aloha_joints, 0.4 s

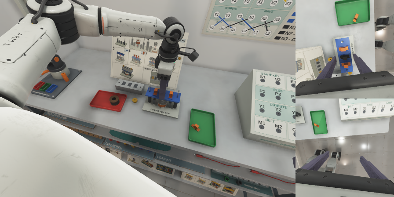R joints 121 64 -100 123 -69 98 -121, 350 -267 254, 0 0 -100, 0 -100 0, 128. L joints 98 32 -106 83 -81 80 -27, 529 175 116, 0 0 -100, -97 -23 0, 70. Torso joints 347. Base. Head 29 49. Camera 138 38 533, 57 32 -76, 49 -87 0
[1.718, 0.550, -1.849, 1.448, -1.421, 1.389, -0.473, 0.55, 2.107, 1.123, -1.745, 2.154, -1.207, 1.704, -2.107, 1.00, 0.347, 0.000, 0.000, 0.000, 0.513, 0.860]

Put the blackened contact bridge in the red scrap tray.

[1.757, 0.550, -1.845, 1.447, -1.391, 1.420, -0.479, 0.27, 2.107, 1.123, -1.745, 2.153, -1.207, 1.704, -2.107, 1.00, 0.347, 0.000, 0.000, 0.000, 0.512, 0.859]
